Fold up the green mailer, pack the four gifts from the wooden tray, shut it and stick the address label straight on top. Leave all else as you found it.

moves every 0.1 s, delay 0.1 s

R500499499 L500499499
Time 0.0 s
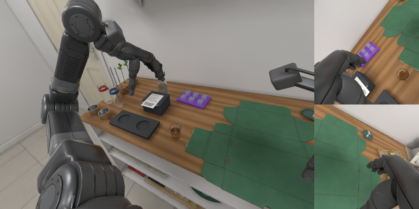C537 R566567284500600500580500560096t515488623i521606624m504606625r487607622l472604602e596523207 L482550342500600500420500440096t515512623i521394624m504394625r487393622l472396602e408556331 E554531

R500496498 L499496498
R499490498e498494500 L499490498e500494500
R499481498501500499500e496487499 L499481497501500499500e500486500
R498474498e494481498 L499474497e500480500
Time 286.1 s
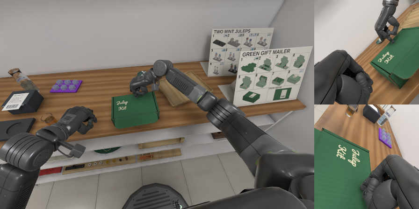C550 R472626369486599502402485512000t521544580i517547624m506543574r490540566l478539560e558594315 L437611319508591540482541411000t523455581i517451625m506456574r490460566l478461560e398621222 E488548

L558505514501492500500
Ri497512503 L554507512501493500500
Ri497512503 L546509510501494500500e540509516
L535512508500495500500e519503512
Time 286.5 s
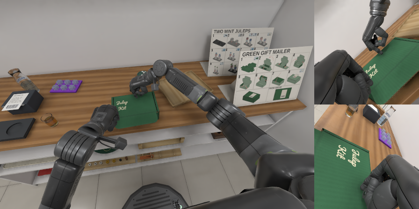C550 R471626368485599502402485512000t521544580i517548625m506543574r490540566l478539560e557594315 L459614324504591542491542410000t521456580i517452625m506456574r490460566l478461560e420631233 E488548

L524515506500496500500e503499509
L517517504500497500500e499499504
L513519502500497500500e499500499
L511519502501498500500e499500497
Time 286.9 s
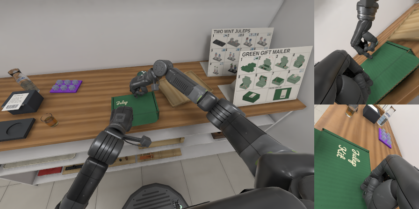C550 R471626368485599502402485512000t521544580i517549625m506543574r490540566l478539560e557594315 L471619326501591542497542409000t521456580i517452625m506456574r490460566l478461560e425631237 E488548

Ri498510502 L509520502502498499500e499501492
L505521502504499499500
Ri498509502 L501521502507499500500
L499522503511500500500
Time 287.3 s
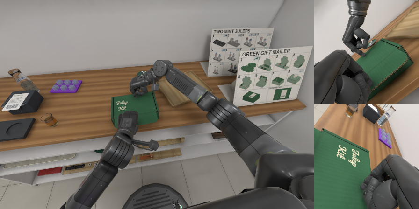C550 R471626369485599502402485512000t521544580i517550624m506543574r490540566l478539560e557594315 L475628327500589546500546411000t521456580i517452624m506456574r490460566l478461560e424632232 E488548

Ri498508502 L498523506514500500500
L497522509514500500500
Ri498507502 L498515509511500500500
Ri499506502 L499501503503500500500i500499500
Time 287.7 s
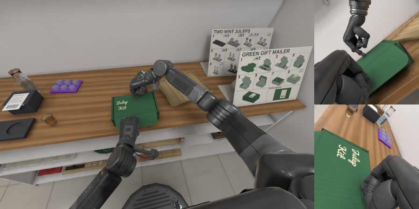C550 R471626369485599503402485512000t521544580i517550624m506543574r490540566l478539560e557594315 L474633329500580560500560420000t521456580i517453624m506456574r490460566l478461560e423632225 E488548

Ri499504502 L500489497496500500500
Ri499503501 L501482494492500500500i500498501
Ri499502501 L501483494493500500500i499496502
Ri499501500 L501489496i499498501
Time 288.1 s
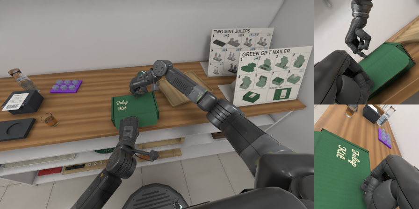C550 R471626369485599503402485512000t521544580i517549624m506543574r490540566l478539560e557594315 L475631328500581559500559419000t521456580i518453624m506456574r490460566l478461560e423632225 E488548

R501503501i500501500 Li500501500
R501493502499502499500i500499500 L500499500
R498486507498503500500i500498500
R489485518497504502500i499501501
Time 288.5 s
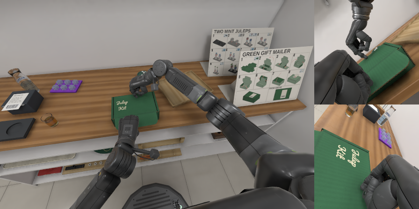C550 R471626368486599502402486513000t521544580i517548624m506543574r490540566l478539560e557593315 L475628326500583556500556417000t521456580i517453624m506456574r490460566l478461560e424633226 E488548

R482494524496504503500i500498499
R481504524496504503500i500500501
R486513517498503502500
R493520508499502501500
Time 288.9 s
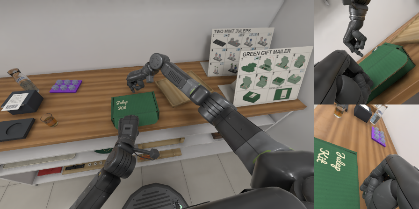C550 R465624377482598497403483520000t521544580i517548625m506543574r490540566l478539560e546588317 L475628326500583556500556417000t521456580i517453624m506456574r490460566l478461560e424632226 E488548

R499520501
R501513498
hold
Li500498501
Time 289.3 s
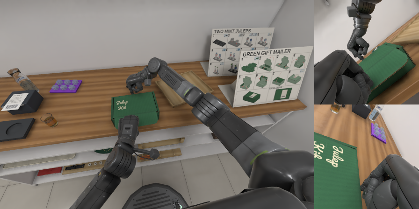C550 R464631378482598497404483521000t521544580i517547624m506543574r490540566l478539560e544589316 L475628326500583556500556417000t521456580i517453624m506456574r490460566l478461560e424632226 E488548

hold
hold
Li499498500
L500499499i499499500
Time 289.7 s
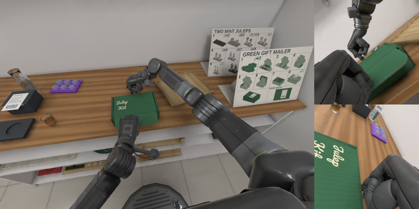C550 R464631378482598497404483521000t521544580i517547624m506543574r490540566l478539560e544590316 L475628326500583556500556417000t521456580i518452625m506456574r490460566l478461560e424632226 E488548

R501498499 L500499498i499500500
hold
L500499498i500503499
Li500501500
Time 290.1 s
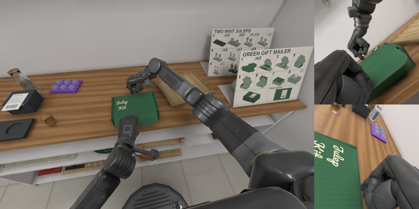C550 R465630378482598497404483521000t521544580i517547624m506543574r490540566l478539560e544590316 L475628326500583556500556417000t521456580i517451625m506456574r490460566l478461560e424632225 E488548

hold
hold
R501499497
R501499495
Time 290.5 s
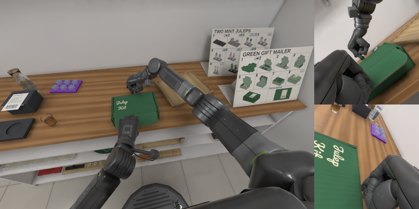C550 R465630378482598497404483521000t521544580i517547624m506543574r490540566l478539560e544590316 L475628326500583556500556417000t521456580i517453624m506456574r490460566l478461560e424632225 E488548

R501499495 L500504501499500500500e497499503
L500511503
R500499498 L499516505501500500500
L499517505504500500500
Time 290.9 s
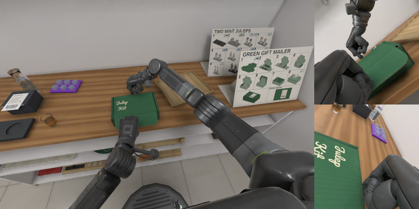C550 R465630377482598497404483521000t521544580i517547624m506543574r490540566l478539560e546591316 L475631326500583555500555417000t521456580i517454624m506456574r490460566l478461560e423632226 E488548

L498515506507499500500i500498501
L498514507509498500500i500497501
L499515504507496501500
L501517500503495501500i499497501
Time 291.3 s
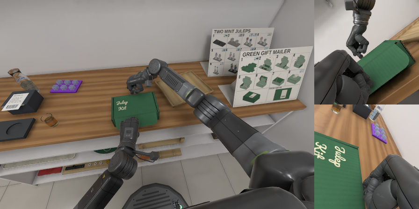C550 R465630377482598497404483521000t521544580i517548624m506543574r490540566l478539560e546591316 L474635329500577564501564423000t521456580i518453624m506456574r490460566l478461560e424633222 E488548

Ri500501500 L503518497500495500500
L503518497499497500500i499497501
L501515499
Ri499502501
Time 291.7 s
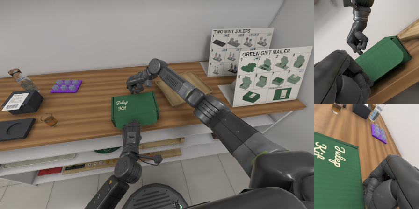C550 R465630377482598497404483521000t521544580i517548624m506543574r490540566l478539560e545591317 L475640328496576565505565424000t521456580i517453624m506456574r490460566l478461560e429634218 E488548

Ri500501500 L499500502
Ri499502501
Li499495502
hold
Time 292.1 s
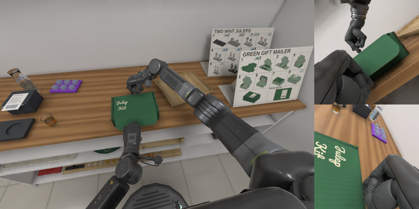C550 R465630377482598497404483521000t521544580i517548625m506543574r490540566l478539560e546591316 L476641327496577564505564424000t521456580i517454624m506456574r490460566l478461560e429634217 E488548

Li499495502
Ri500500499
L500497502
L499494503499499500500i499494502
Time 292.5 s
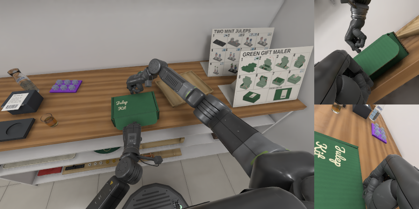C550 R465630377482598497404483521000t521544580i517549625m506543574r490540566l478539560e546591316 L476641327496577564505564424000t521456580i518454624m506456574r490460566l478461560e429634217 E488548

L499490505i499493502
Ri500501500 L498487506499499500500
L498485507498500500500
L497481509497500500500e498500519
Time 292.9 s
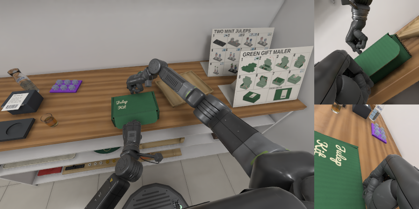C550 R465630377482598497404483521000t521544580i517549625m506543574r490540566l478539560e546591316 L475638329496578562505563422000t521457580i518455623m506456574r490460566l478461560e430634220 E488548

L497478511496499500500e496499525
L497476511496499500500e492497531
L497477510496500500500e491495532
L498482510496500499500i498491503e494496527
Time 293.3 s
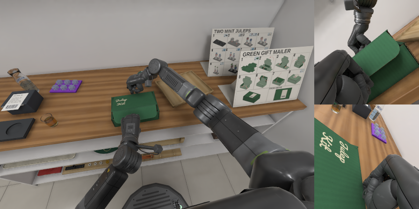C550 R465630377482598497404483521000t521544580i517549625m506543574r490540566l478539560e546590316 L475631332495581559506559419000t521457580i518455623m506456574r490460566l478461560e428633227 E488548

L498487509496500499500e498496521
Ri500500499 L498490509496500500500i498490503e497496520
L498492507495500500500e494494521
Ri500501500 L499497504493500500500e493494522
